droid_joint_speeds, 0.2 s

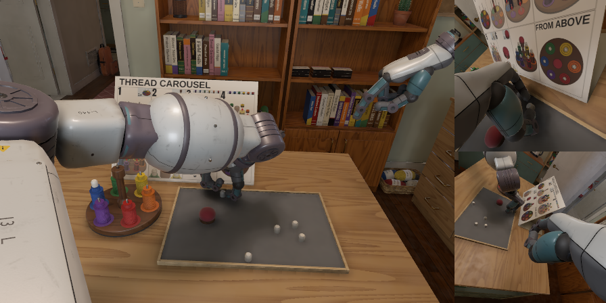R joints 131 53 -74 86 111 -78 -32, 802 -261 251, 0 0 -100, 39 92 0, 0, tips 44 96 117, 40 136 150, 8 50 80. L joints 137 32 -111 98 64 -90 119, 829 141 14, 1 0 -100, -64 -77 0, 10, tips 24 -36 133, 26 -80 135, 9 -54 93. Torso joints 279. Camera 181 204 530, 86 -10 -50, -10 -99 3

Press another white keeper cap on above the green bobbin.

[0.00, 0.00, 0.00, 0.00, 0.00, 0.00, 0.00, 1.00, 0.000, 0.000, 0.000, 0.000, 0.000, 0.000, 0.000, 0.000, 0.000, -0.02, 0.00, 0.00, -0.01, -0.02, 0.01, 0.01, 0.97, 0.000, -0.010, 0.000, 0.003, 0.012, 0.000, 0.000, 0.000, 0.000, 0.000]
